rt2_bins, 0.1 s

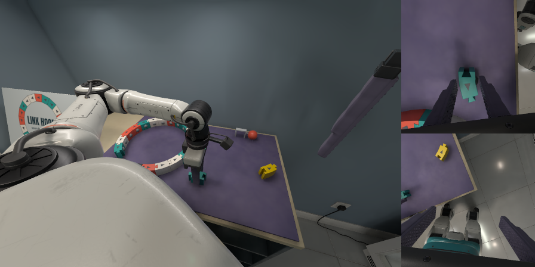R 371 -42 336, 0 0 -100, 0 -100 0, 128. L 319 270 50, 0 1 -100, -85 -53 0, 44. Base. Head 46 40. Camera 129 61 487, 53 55 -64, 72 -70 0

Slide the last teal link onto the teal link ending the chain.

0 128 128 128 128 128 128 0 128 128 128 128 128 128 213 128 128 128 128 128
